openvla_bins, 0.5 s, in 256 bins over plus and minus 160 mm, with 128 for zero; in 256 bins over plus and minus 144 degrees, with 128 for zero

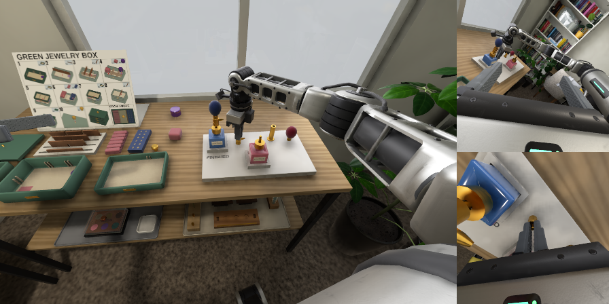R 38 -62 662, 0 69 72, 43 -65 62, 6. L -308 -39 272, 92 -23 33, 39 30 -87, 110. Camera 1253, 0 -69 -72

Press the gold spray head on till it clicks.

128 124 123 128 128 128 0 128 128 128 128 128 128 255
